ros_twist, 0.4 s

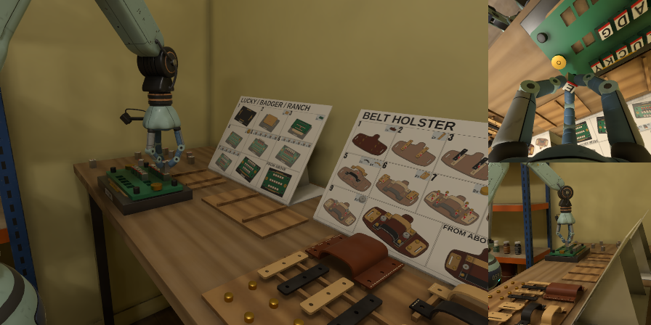R 400 160 113, 1 -1 -100, 95 31 1, 17, tips 0 -15 146, 15 8 147, -15 9 146. Base. Camera 1 -541 337, 68 68 -27, 71 -70 3

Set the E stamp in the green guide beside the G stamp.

twist: {linear: {x: -0.032, y: 0.111, z: -0.006}, angular: {x: 0.02, y: 0.01, z: 1.91}}
gripper: {position: 0.002}
thumb: {thumb_x: 0.000, thumb_y: 0.000, thumb_z: 0.000}
index: {index_x: 0.000, index_y: 0.000, index_z: 0.000}
middle: {middle_x: 0.000, middle_y: 0.000, middle_z: 0.000}
cmd_vel: {linear: {x: 0.000, y: 0.000}, angular: {z: 0.000}}
